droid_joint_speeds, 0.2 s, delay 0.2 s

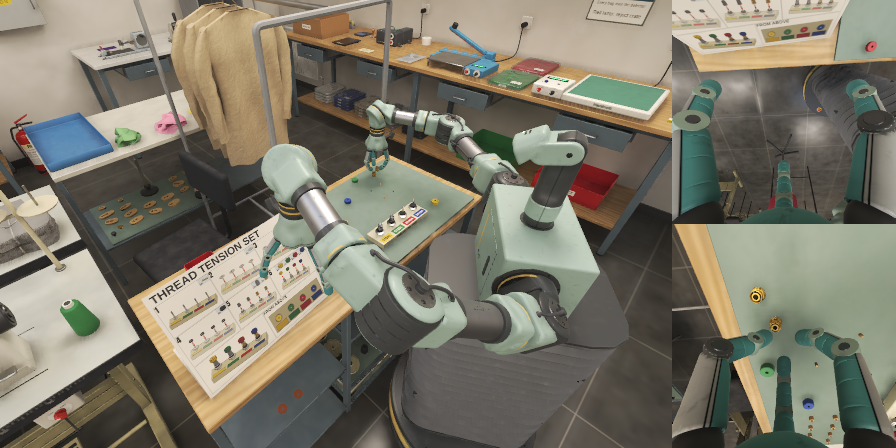R joints 98 70 -95 62 -126 114 21, 469 -614 873, 0 1 -100, -39 92 1, 32, tips 0 -24 147, 20 12 147, -21 12 146. L joints 129 32 -103 78 -109 133 -98, 503 214 1125, 0 0 -100, -9 -100 0, 142, tips 0 82 147, 71 -41 147, -71 -41 147. Torso joints 251. Base. Camera 306 666 1664, 20 -73 -66, -97 -24 -3

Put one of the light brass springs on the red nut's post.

[-0.02, -0.01, 0.01, -0.02, 0.01, -0.02, 0.00, 0.77, 0.000, 0.000, 0.000, 0.000, 0.000, 0.000, 0.000, 0.000, 0.000, 0.00, 0.00, 0.00, 0.00, 0.00, 0.00, 0.00, 0.00, 0.000, 0.000, 0.000, 0.000, 0.000, 0.000, 0.000, 0.000, 0.000, 0.000, 0.000, 0.000, 0.00]
